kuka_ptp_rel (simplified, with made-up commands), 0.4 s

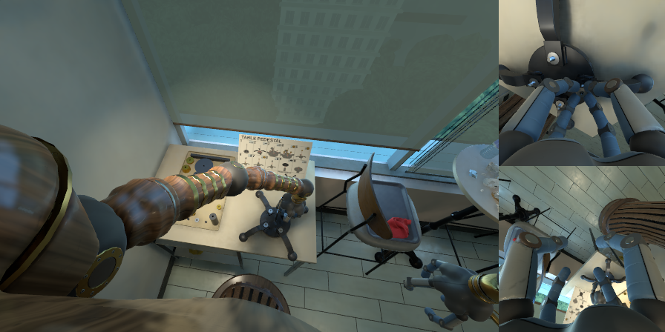R joints 107 89 -128 135 60 -65 -55, 304 -500 1283, 0 0 -100, 0 100 0, 80, tips 0 -50 179, 50 0 179, 0 50 179, -50 0 179. L joints -4 46 -100 41 64 -62 -124, 557 -42 934, -11 12 -99, 99 -3 -12, 17, tips 0 18 179, 19 0 178, 0 -19 179, -18 0 178. Torso joints 821. Base. Camera 103 17 2052, 52 17 -84, 31 -95 0

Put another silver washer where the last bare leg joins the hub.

R: PTP_REL {A1 -0.01, A2 0.00, A3 0.01, A4 -0.05, A5 0.04, A6 0.03, A7 -0.05}
R: GRIP(79.4)
L: PTP_REL {A1 -0.68, A2 -0.10, A3 0.43, A4 -1.14, A5 0.32, A6 0.30, A7 -0.64}
L: GRIP(2.9)
